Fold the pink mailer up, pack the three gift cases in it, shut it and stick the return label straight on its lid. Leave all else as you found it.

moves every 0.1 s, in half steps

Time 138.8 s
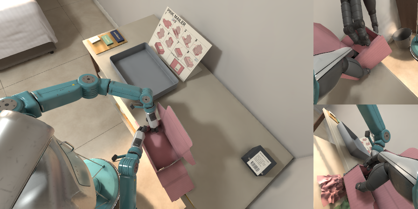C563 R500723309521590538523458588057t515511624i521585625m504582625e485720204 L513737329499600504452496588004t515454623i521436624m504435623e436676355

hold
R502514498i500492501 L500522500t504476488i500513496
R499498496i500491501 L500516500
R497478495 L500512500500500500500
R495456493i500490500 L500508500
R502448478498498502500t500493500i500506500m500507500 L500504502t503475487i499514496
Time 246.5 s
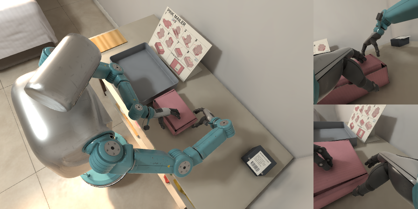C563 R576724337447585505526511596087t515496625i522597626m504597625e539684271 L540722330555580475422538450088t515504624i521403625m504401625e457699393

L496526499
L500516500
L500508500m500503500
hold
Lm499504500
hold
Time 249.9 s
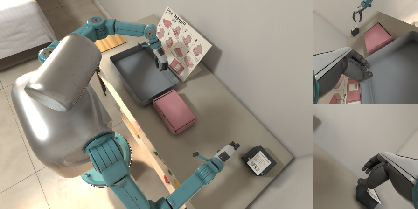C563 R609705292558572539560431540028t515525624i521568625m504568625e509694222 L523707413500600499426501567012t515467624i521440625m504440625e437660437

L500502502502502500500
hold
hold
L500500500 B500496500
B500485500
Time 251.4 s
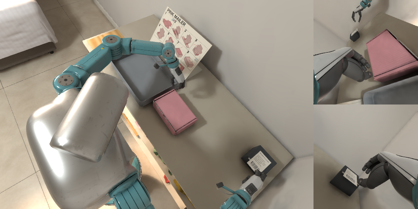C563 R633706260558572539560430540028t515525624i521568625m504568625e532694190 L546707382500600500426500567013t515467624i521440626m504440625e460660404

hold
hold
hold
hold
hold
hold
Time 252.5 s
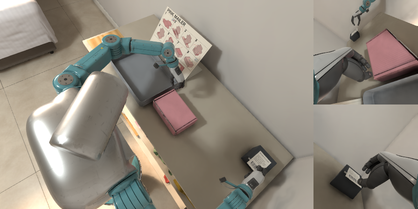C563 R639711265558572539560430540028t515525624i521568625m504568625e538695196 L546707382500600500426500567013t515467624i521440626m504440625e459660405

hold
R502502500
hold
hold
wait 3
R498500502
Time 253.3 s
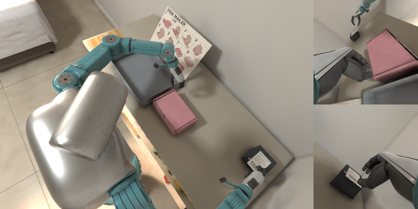C563 R639711265558572538560430540028t515525624i521568625m504568625e538695196 L546707382500600500426500567013t515467624i521440626m504440625e459660405

hold
hold
hold
R502524500
R504546503
R507548505
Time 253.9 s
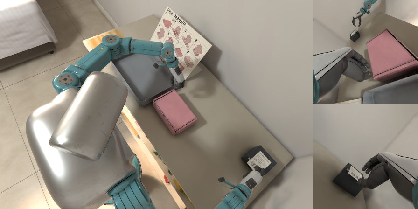C563 R639716265558572538560431540028t515525624i521568625m504568625e538696197 L546707382500600500426500567013t515467624i521440626m504440625e459660405

R513536508
R518522511
R522512514
R524504515
R524502515
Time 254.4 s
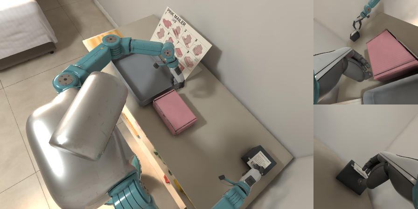C563 R644721269558572539560430540028t515525624i521568625m504568625e542696202 L546707382500600500426500567013t515467624i521440626m504440625e459660405

R515500509
hold
R500500500
Rt500502500i500498500m500498500
Rt500504500i500495500m500496500
Rm500496500
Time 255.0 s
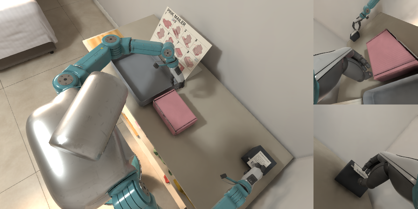C563 R646721270558572538560430540027t515526624i521567625m504568625e544695203 L546707382500600500426500567013t515467624i521440626m504440625e459660405

Rt500504500i500495500m500496500
Rt500503500i500495500m500496500
Rt500503500i500495500m500496500
Rt500503500i500495500m500496500
Rt500503500i500495500m500495500
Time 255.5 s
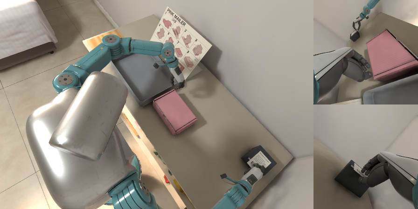C563 R646721270558572539560430540015t515531624i521560625m504561625e544695203 L546707382500600500426500567013t515467624i521440626m504440625e459660405

Rt500503500i500495500m500495500
Rt500503500i500495500m500495500
Rt499504500i500494500m500495500
Ri500499500m500495500
Rt500505500m500501500
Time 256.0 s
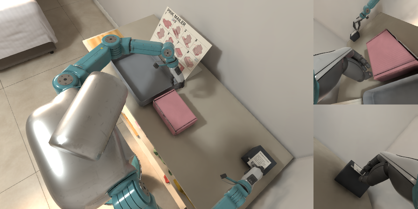C563 R646721270558572539559430540006t515533625i521554626m504555626e544695203 L546707382500600500426500567013t515467624i521440626m504440625e459660405

Rt500508498i500494498m500498499
Rm500498498
Rt500508497i499491497m500495498
hold
hold
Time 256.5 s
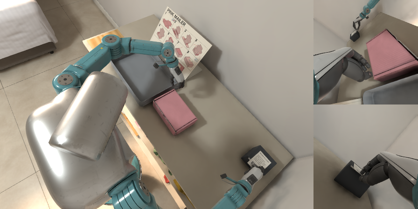C563 R646721270558571539559430540003t515535624i521552626m504554625e544695203 L546707382500600500426500567013t515467624i521440626m504440625e459660405

Rt501509498
Rt501510497i500492497
R500492500t501511497m501496499 L500502500
R500472500502498500500t501512496i499491496m501495498 L500506502
R498452500502498498500i498490496 L499508504
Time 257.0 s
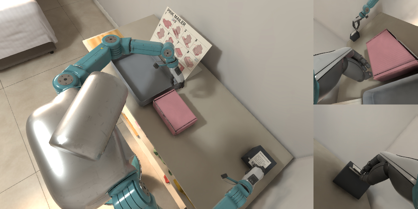C563 R646719270558571539559430540000t516539624i522551625m504552625e544694202 L546707382500600500426500567013t515467624i521440626m504440625e459661405

R494438497503500496500t501510497i498489496
R491434494503500494500t501510496i499490496m500497498
R489432496503500494500
R479436504503500496500t502513495i499489495m500496498
R464446518503500496500
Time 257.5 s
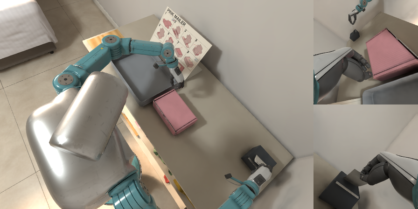C563 R643702269561568541557427538000t515539623i520549625m504551624e542693199 L546708382500600500426500567013t515467624i521440626m504440625e459661405

R447460535t502515495i499488495m500495498
R431478554
R421488565
R418492570502500498500
R416492572t503516494i502487494
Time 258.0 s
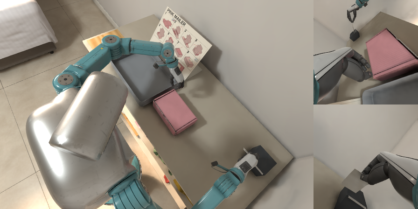C563 R627695281562567541556426537000t514539623i518549625m504551624e533708208 L545708382500600500426500567013t515467624i521440626m504440625e459661405

R416492572
R416492572500502500500
R416492572
R415492574500500498500i496490496
R415492574
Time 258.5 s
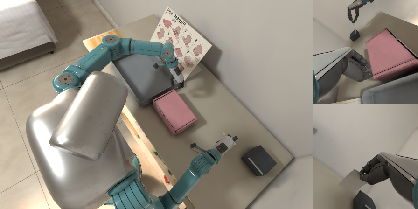C563 R603693302563566541555425536000t515539624i523548625m504551625e522721226 L545708382500600500426500567013t515467624i521440626m504440625e459661405

R416492572
R416492572500500500500i500487494e467516555
R416492572e489506537
R416492572e505500529
R416492572i496490496e512496533
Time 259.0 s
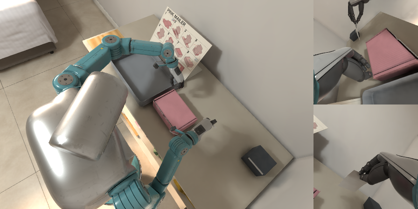C563 R580691321563566541555424536000t515539624i525546624m504552625e516724240 L545708382500600500426500567013t515467624i521440626m504440625e459661405

R416492572500500500500e517492538
R416492572e524488545
R416494572502500498500e529486554
R416496572e523482561
R418496570t504516494i496489495e498486569
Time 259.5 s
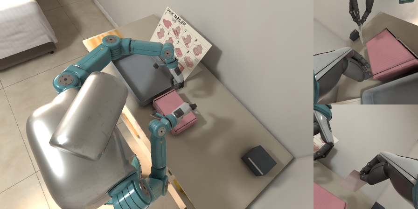C563 R558689340564564541554423535000t515539624i523547625m504552625e521721253 L545708382499600500426500567013t515467624i521440626m504440625e459661405

R426504558503500496500e474496552
R443522542506500491500e470506521
R465544524509500485500e479512484
R480562509512500480500e490514457
R490554500511498482500
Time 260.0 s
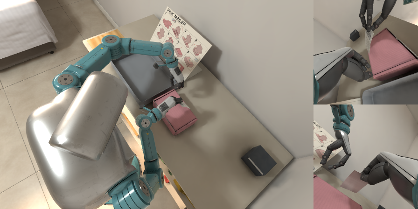C563 R546695349570557544548418530000t513539623i518548625m504551625e516723256 L545708383500600500426500567013t515467624i521440626m504440625e459661405

R496528499
R500508500
R500500500500500500500
R500500498
hold
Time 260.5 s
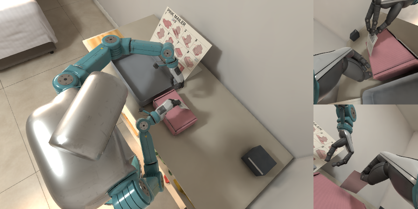C563 R545700349573550547542414527000t513539623i518548625m504551625e516723253 L545708382500600500426500567013t515467624i521440626m504440625e459661405

hold
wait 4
L500500502
hold
hold
hold
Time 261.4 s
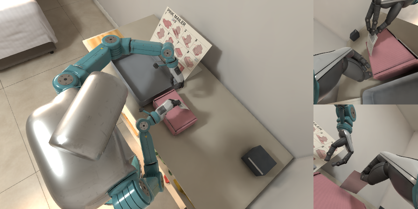C563 R545700349573550547542414527000t513539623i518548625m504551625e516723253 L545708383500600500426500567013t515467624i521440626m504440625e459661405

R498500502506500503500t506513495i502489495m500497498
R498500502511502506500t506511496i502491496m500497499
R496502499513504508500t506510497i501492497m500498499
R496502499513504508500t505509497i499494497
R496502501513502508500t504508498
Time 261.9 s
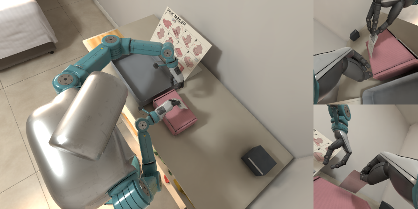C563 R544700350571550550548414518000t515539624i521549625m504552625e513724254 L545708383500600500426500567013t515467624i521440626m504440625e459661405

R496502501513502508500i500494497
Rt504507498
Ri499494498
Rt504506498m501498499
hold
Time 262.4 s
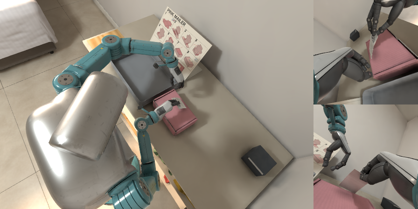C563 R544700350570550552551415514000t515539624i521549625m504552625e512724254 L545708383500600500426500567013t515467624i521440626m504440625e459661405

hold
R500500500498502498500
R500502500495504495500
R498506500493504495500
R498510498492504497500t503506498
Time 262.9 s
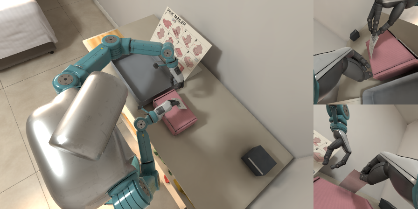C563 R543701350572549549549414515000t516538624i521549625m504552625e511724254 L545708383500600500426500567013t515467624i521440626m504440625e459661405

R495514495
R489518494498500502500
R487522492497500506500
R487522492497500508500
R487522492497498508500
